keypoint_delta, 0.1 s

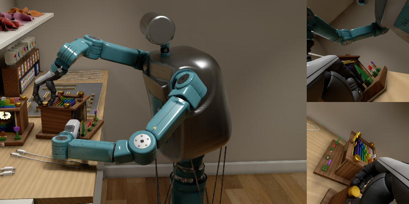R -422 484 1554, 0 100 0, -96 0 29, 30, tips 15 24 124, 24 69 125, 6 70 125. L -296 609 1516, 0 63 77, 0 77 -63, 0, tips 21 -44 81, 17 -50 125, 6 -44 75. Base. Camera 638, 0 30 96, 100 -1 0

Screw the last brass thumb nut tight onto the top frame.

R498499501507500512494500488t500500501i499500500m500499500 L500502500500501499500501499t500500500i500500499m500500500 B500500500
